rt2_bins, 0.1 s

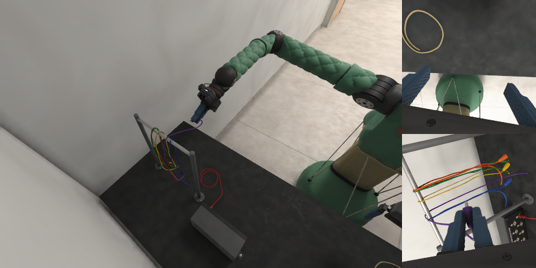R 844 -642 304, 89 12 -43, -43 -1 -90, 13. L 640 41 183, 0 0 -100, 0 -100 0, 110. Base. Camera 1134 -226 849, -37 -50 -79, -76 65 -5

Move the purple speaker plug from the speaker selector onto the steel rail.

0 133 129 113 138 134 124 255 128 128 128 128 128 128 0 128 128 128
